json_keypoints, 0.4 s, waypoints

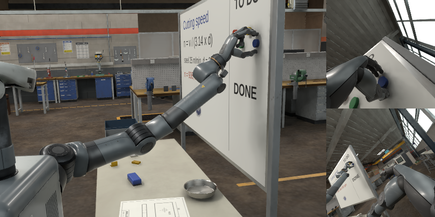R 498 -107 1174, -1 99 -11, 91 6 42, 96, tips 17 -13 122, 29 106 124, 6 107 125, -18 107 121. L 760 535 1552, 99 17 3, 3 2 -100, 47, tips 17 -15 123, 26 -78 125, 6 -78 124, -13 -40 67. Camera 384 -587 1523, 2 98 -18, 100 -3 -4
{"right": {"points": [499.5, -226.3, 1187.5, 445.2, -110.7, 1149.6, 550.5, -103.6, 1197.9], "thumb": [16.8, -12.7, 121.9], "index": [29.1, 105.9, 123.5], "middle": [5.6, 107.0, 124.6], "ring": [-18.0, 106.8, 121.1]}, "left": {"points": [641.9, 515.0, 1548.2, 761.1, 535.9, 1518.4, 759.2, 534.9, 1585.1], "thumb": [17.2, -15.1, 123.4], "index": [26.4, -78.2, 124.5], "middle": [5.6, -78.3, 124.4], "ring": [-13.1, -40.2, 67.2]}}

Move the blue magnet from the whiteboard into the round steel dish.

{"right": {"points": [499.6, -226.3, 1187.5, 445.3, -110.6, 1149.5, 550.5, -103.5, 1197.8]}, "left": {"points": [642.9, 514.4, 1547.9, 762.0, 535.2, 1523.3, 760.3, 534.3, 1580.1], "thumb": [17.0, -19.6, 123.4], "index": [26.4, -73.7, 124.5], "middle": [5.6, -73.8, 124.4], "ring": [-13.0, -40.2, 66.6]}}
